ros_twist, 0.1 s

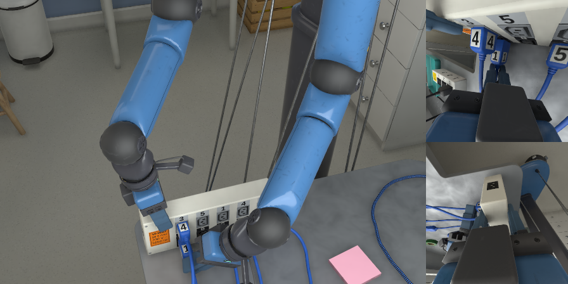R 420 142 100, -22 7 -97, -28 -96 0, 45. L 409 236 26, 45 -46 -77, -78 22 -59, 9. Base. Camera 687 729 938, -39 -59 -70, -83 55 0

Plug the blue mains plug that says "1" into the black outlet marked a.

right_twist: {linear: {x: 0.000, y: 0.000, z: 0.000}, angular: {x: 0.00, y: 0.00, z: 0.00}}
right_gripper: {position: 0.035}
left_twist: {linear: {x: 0.000, y: -0.021, z: -0.004}, angular: {x: 0.00, y: 0.00, z: 0.00}}
left_gripper: {position: 0.000}
cmd_vel: {linear: {x: 0.000, y: 0.000}, angular: {z: 0.00}}
